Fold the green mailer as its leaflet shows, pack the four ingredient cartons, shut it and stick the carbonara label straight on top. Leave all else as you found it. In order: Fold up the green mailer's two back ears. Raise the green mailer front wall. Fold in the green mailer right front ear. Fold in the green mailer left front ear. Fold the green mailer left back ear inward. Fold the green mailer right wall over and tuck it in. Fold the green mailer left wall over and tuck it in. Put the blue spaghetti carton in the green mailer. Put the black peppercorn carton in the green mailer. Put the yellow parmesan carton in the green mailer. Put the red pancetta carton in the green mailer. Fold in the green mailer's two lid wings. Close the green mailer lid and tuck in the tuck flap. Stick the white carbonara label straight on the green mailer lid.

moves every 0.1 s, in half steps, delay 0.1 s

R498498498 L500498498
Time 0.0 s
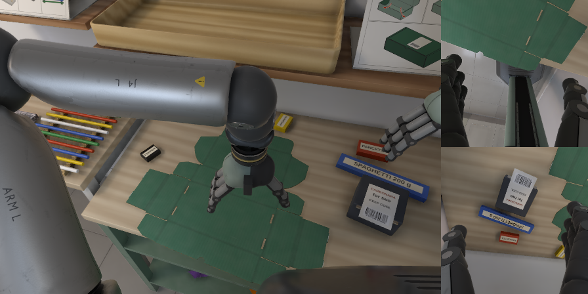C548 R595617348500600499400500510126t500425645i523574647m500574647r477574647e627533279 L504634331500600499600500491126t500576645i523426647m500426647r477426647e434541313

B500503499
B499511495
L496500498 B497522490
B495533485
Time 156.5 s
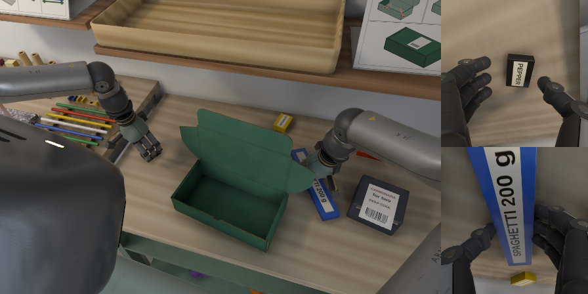C548 R559687380495597525401500483045t500468645i523531646m500531647r477531647e583584298 L424681410510599510428500569061t500540645i523462647m500461647r477461647e362580362

R498498496
R500484496500502500500
R501462493500506500500r500486497
R502426490502510499500
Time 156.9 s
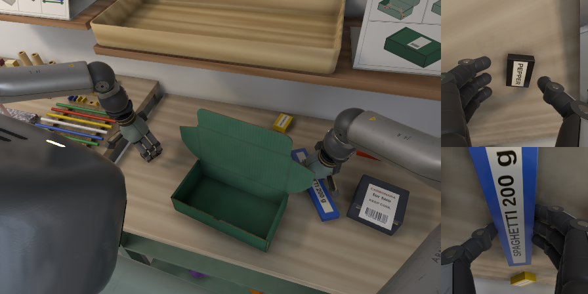C548 R559687380495597525401500484043t500469644i523530646m500531646r477531647e583584298 L424681410510599510428500569061t500540645i523462647m500461647r477461647e362580362

R502406486501512497500
R502430490
hold
R500498500
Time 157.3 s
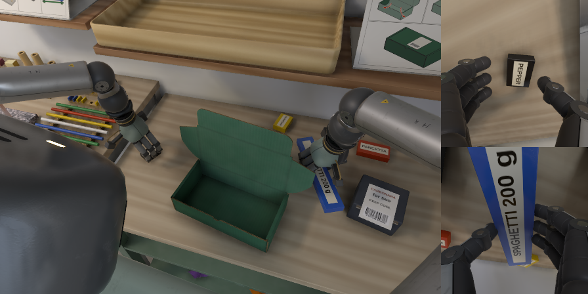C548 R559671378498596526400501490043t500469644i523530646m500531646r477530647e584576293 L424681410510599510428500569061t500540645i523462647m500461647r477461647e362580362

hold
hold
hold
L498496496
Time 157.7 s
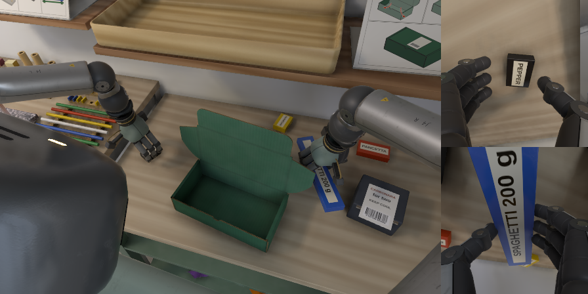C548 R559671379498597526400501490043t500469644i523530646m500531646r477530647e584576294 L424681410510599510428500569061t500540645i523462647m500461647r477461647e362580362

R500496496
hold
hold
hold
R516460477e508478479
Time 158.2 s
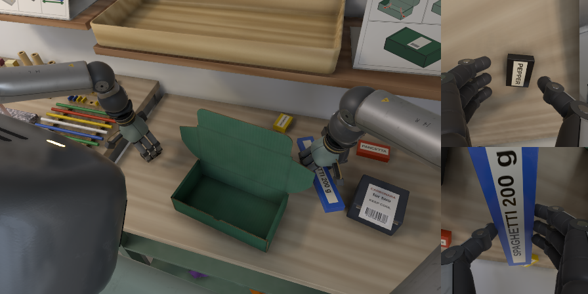C548 R559671378498597526400501490043t500469644i523530646m500531646r477530647e584576293 L424681410510599510428500569061t500540645i523462647m500461647r477461647e362580362

R533428452e522466448
R546434428500494500500e535474423 L500496496
R553464410500488500500e540490409
R550486398500486500500
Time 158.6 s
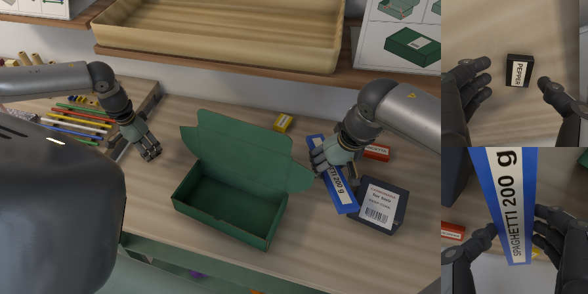C548 R567660367497597526401501487043t500469644i523530646m500531646r477530647e592571277 L424681410510599510428500569061t500540645i523462647m500461647r477461647e362580361

R538496395500486500500
R525502392498484501500
R514504390498482501500
R502504389499478498500
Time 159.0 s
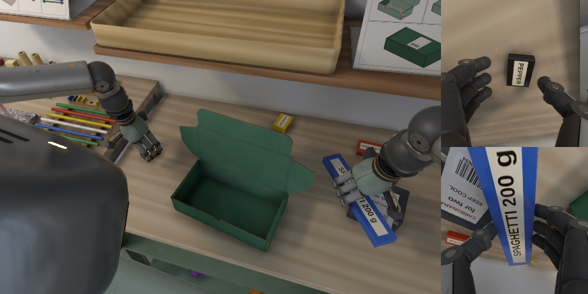C548 R574660347494596526403500477043t500469644i523530646m500531646r477530647e598575259 L424681410510599510428500569061t500540645i523462647m500461647r477461647e362580362

R490502390499472498500
R470500406499468498500
R453500427497464499500 L499498498
R440500450497462499500e501504482
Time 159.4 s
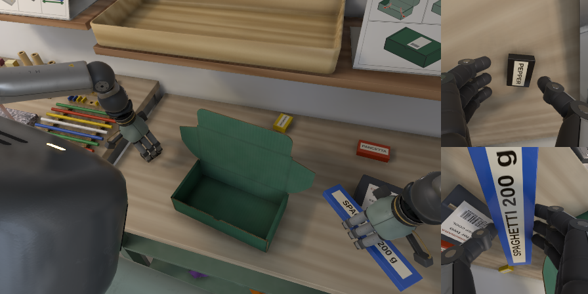C548 R571661324490596524409501459043t500469644i523530646m500531646r477530647e600584237 L424680410510599510428500569061t500540645i523462647m500461647r477461647e362580362

R431500470498462501500e499486507
R423500489498462501500
R415498506500462500500
R406498525500464500500
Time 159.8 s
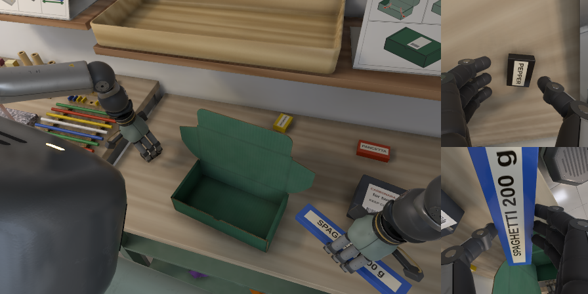C548 R556661317483597520425500434043t500469644i523530646m500531646r477530647e600583237 L424680410510599510428500569061t500540645i523462647m500461647r477461647e362580362

R402500540498468501500
R401498554498474501500e476446625
R407498562501480502500e462454625
R409498566501484502500e454464622
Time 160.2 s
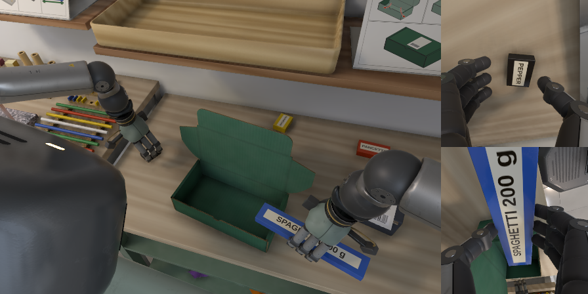C548 R533661327479597514444500417043t500469644i523530646m500531646r477530647e595570267 L424681410510599510428500569061t500540645i523462647m500461647r477461647e362580362

R410496567501488502500
R413496568501492502500
R413498568502494499500
R414498568e429490596
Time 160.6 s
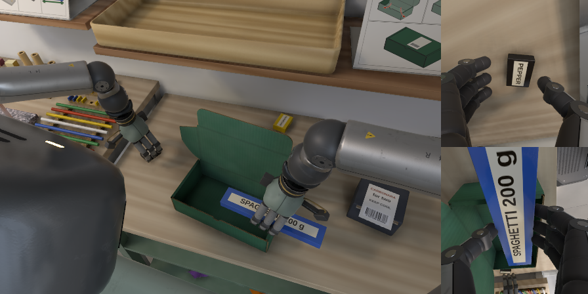C548 R517662341478597512451499413043t500469644i523530646m500531646r477530647e586566286 L424681410510599510428500569061t500540645i523462647m500461647r477461647e362580362

R416496567501498502500e427494586
R431498556501498502500e438500566
R447498544e450502549
R473496523
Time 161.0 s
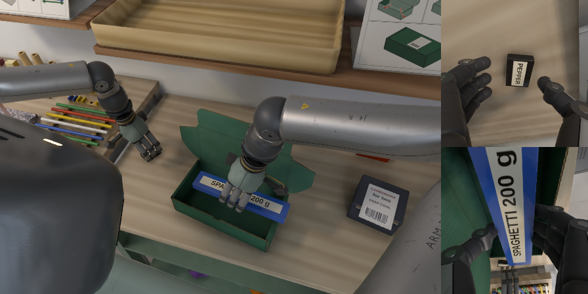C548 R499662355478597512453500412043t500469644i523530646m500531646r477530647e571565304 L424681410510599510428500569061t500540645i523462647m500461647r477461647e362580362

hold
hold
hold
R501498497
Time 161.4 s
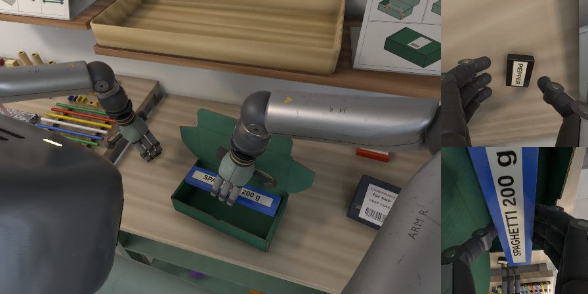C548 R495662359477597512453500412043t500469644i523530646m500531646r477530647e567565308 L424681410510599510428500569061t500540645i523462647m500461647r477461647e362580362

hold
hold
R504498498 L502498499
hold
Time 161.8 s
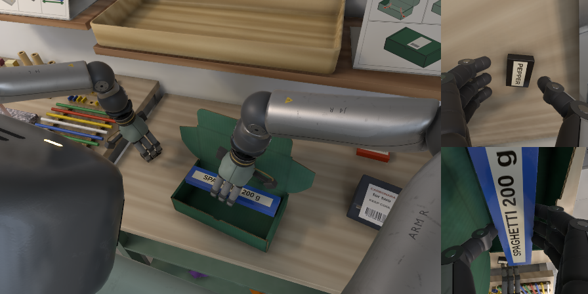C548 R495662359477597512453500412043t500469644i523530646m500531646r477530647e567565308 L424681410510599510428500569061t500540645i523462647m500461647r477461647e362580362

L501498497
R501498497
hold
R497504499 L502510504
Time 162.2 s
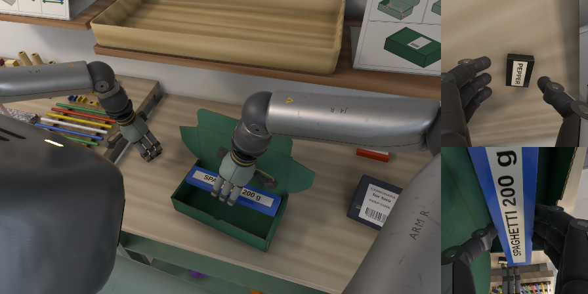C548 R495662359477597512453500412043t500469644i523530646m500531646r477530647e567565308 L424681410510599510428500569061t500540645i523462647m500461647r477461647e362580362

R493516503500498500500 L505530515500502500500
R491536504 L506540517500504500500t500496500i500504500m500503500r500503500
R495554502 L504534509t500493500i500507500m500507500r500507500
R499564498 L503520501t500490500i500510500m500510500r500510500
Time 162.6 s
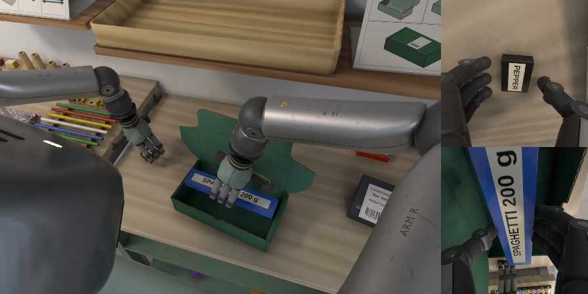C548 R494668360477597512454500411043t500469644i523530646m500531646r477530647e566568310 L424687413510599509429501570059t500539645i523463647m500462647r477462647e365583364

R500566496 L503506497t500488500i500511500m500512500r500512500
R500558496e494538516 Lt500488500i500512500m500512500r500512500
R501546497e494526511 Lt500495500i500504500m500503500r500503500
R502532499 Lt500495498i500502499m500502499r500502499
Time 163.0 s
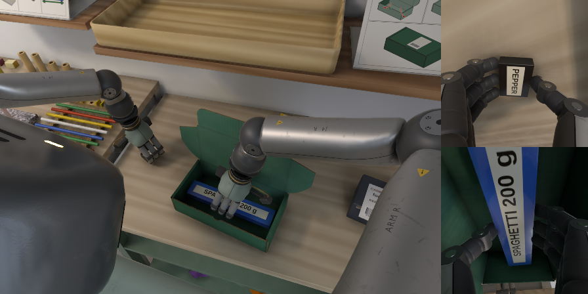C548 R494682360477597512454500411043t500469644i523530646m500531646r477530647e565577314 L425689413510599509429501570038t500529645i523473647m500473647r477474647e365584364

R499524498 Lt500487495i500505498m500506498r500505498
R501516497t500511498i500495499m500493499r500493498 Lt500479493i500510498m500511497r500510497
R501508497t500501500i500499500m500499500r500499500 L499500498t500481493
Rt500499500i500501500m500501500r500501500 Lt500481494i500512498m500513497r500512497
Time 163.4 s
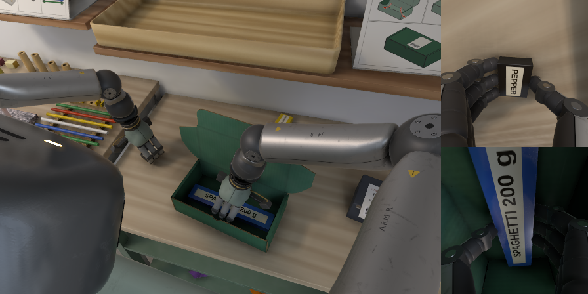C548 R494687360477597512454500411044t500469645i523530646m500531646r477531646e565580315 L425689413510599509429501570036t500527644i523472646m500473646r477473646e365584364

Rm500501500 Lt500481494
Rt500500499i500502500m500501500r500501500 Li500512497
Ri500502501m500502500r500501500
R503490497t500496500i500507501m500505500r500505500 L499492498
R503464497t500493500i500510501m500507500r500507500 L499478494
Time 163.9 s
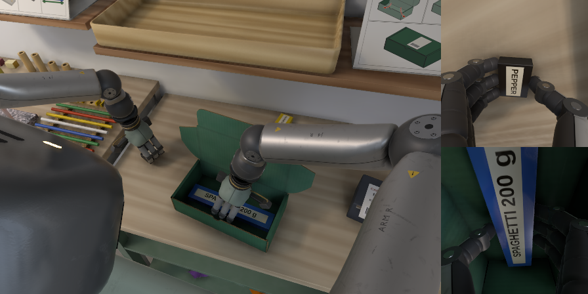C548 R494687360477597512454500411048t500466644i523531646m500532647r477532647e564580315 L425689413510599509429501570035t500527644i523473646m500474646r477474646e366584364

R503442497i500507500m500505500r500506500 L495460478503516501500
R504434494t500496500i500503500m500502500r500503500 L486446454503544501500
R507428486e510454478 L484446435501566502500
R511416471i500499500 L491454423501576502500
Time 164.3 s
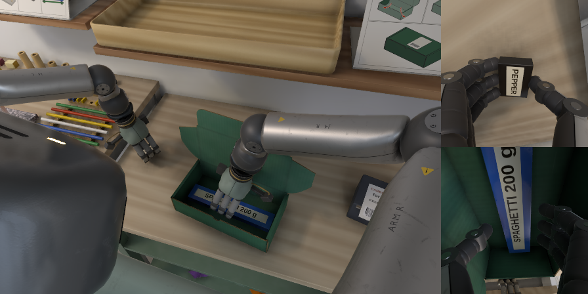C548 R494677360477597512454500411059t500461644i523539647m500538646r477538647e566574312 L423682409511599509440500580035t500527644i523473646m500474646r477474646e360581361

R532424459 L509458423500578500500e480474480
R559452447 L530456431500578500500e504468494
R579476442 L549452443501578502500
R589490440 L559450447501580502500
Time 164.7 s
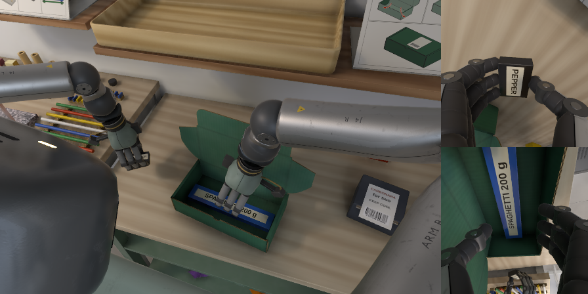C548 R501662352477597512454500411059t500461644i523539647m500538646r477538647e574565302 L425672393515599501494499600035t500527644i523473646m500474646r477474646e355575356

R586496439e560506415 L554454455499568503500
R584496438e553506410 L544462462498548501500
R583496440 L530472475500526500500
R583496440 L512488488500510500500
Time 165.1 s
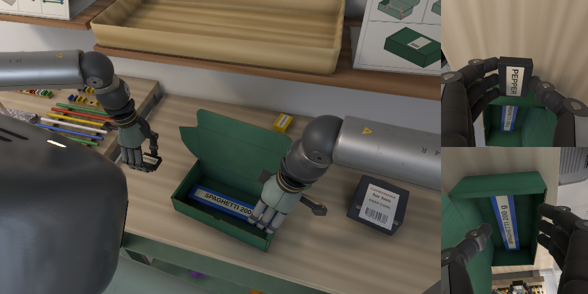C548 R522660337477596512454500411060t500461644i523538647m500538646r477538647e591567276 L437662383512599494545500590035t500527644i523473646m500474646r477474646e364567359

R576496445
R563498456499500498500
R541498470
R518498485
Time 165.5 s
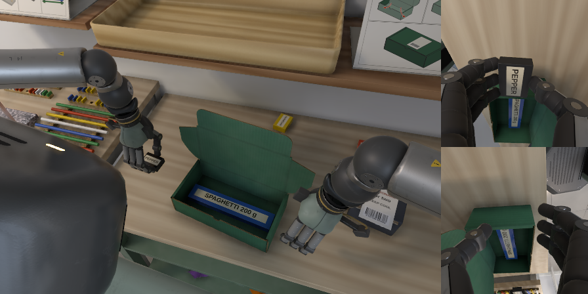C548 R536660327477596512454500411060t500461644i523538647m500538646r477538647e597572261 L438661382512599494547500588035t500527644i523473646m500474646r477474646e364567359

L497498499
hold
hold
hold
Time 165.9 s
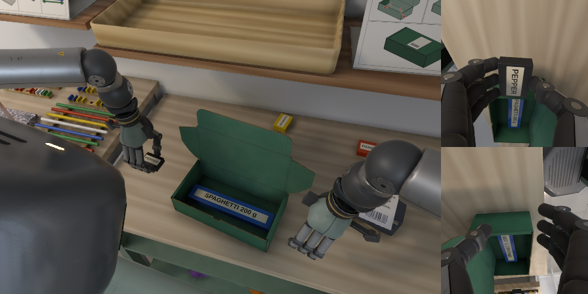C548 R538660326477597512454500411060t500461644i523538647m500538646r477538647e597573258 L438661382512599494546500589035t500527644i523473646m500474646r477474646e364567359

hold
Rt500494502i500509501m500505501r500509501
Rt500486504i500526501m500517503r500526501
Rt500471502i500543495m500529501r500544495
Rt500471500i500548487m500531499r500548487
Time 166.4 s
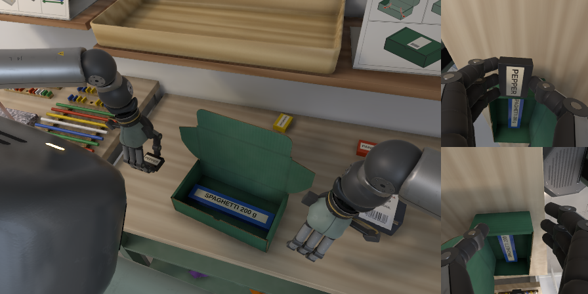C548 R538660326477597512454500411077t500453647i523553649m500547649r477553648e597573259 L438661382512599494546500589035t500527644i523473646m500474646r477474646e364567359

Rt500475497i500536485r500537485
Rt500487497r500520489
Rt500493498i500510493r500511493
Ri500507495r500508494
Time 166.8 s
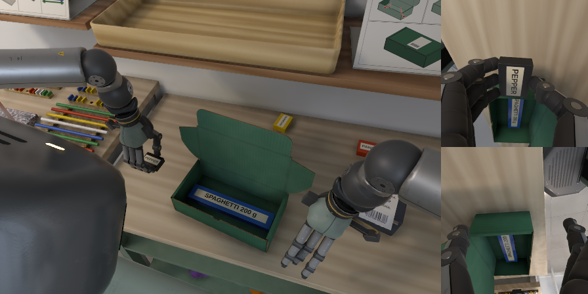C548 R538660326477597512454500411126t500427646i523596634m500573647r477597634e597573259 L438661382512599494546500589035t500527644i523473646m500474646r477474646e364567359

R503500501500502500500t500500499i500507495m500499499 L503498497
R522502510500512504500t500505500m500495500e502502490 L519498489
R547502520497526508500t500509500m500492500 L539500480
R574504528496536511500t500510500m500490500 L559500471
